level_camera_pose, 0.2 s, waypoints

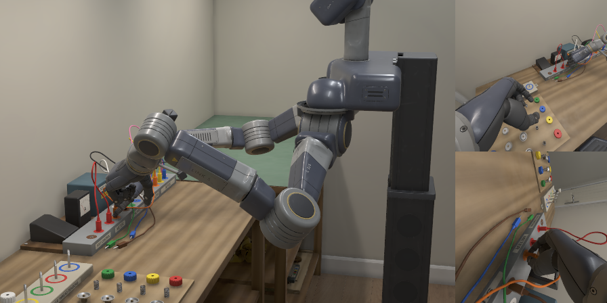R -314 628 1869, -57 81 13, -16 5 -99, 0, tips 13 46 121, 15 66 126, 7 45 63, -10 43 56, -22 42 51. L -194 448 1415, 20 87 46, 92 0 -40, 14, tips 14 -26 124, 15 -67 125, 7 -43 74, -10 -40 66, -21 -39 60. Base. Camera 681, 0 24 97, 100 0 0
R422657717443581513484505401000t500500500i500500500m500500500r500500500l500500500 L451612604520587546592500460014t500500500i500500500m500500500r500500500l500500500 B500500500

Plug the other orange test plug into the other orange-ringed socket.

R422659718444582515484507401000t506513493i507469486m500500503r500499505l500499502
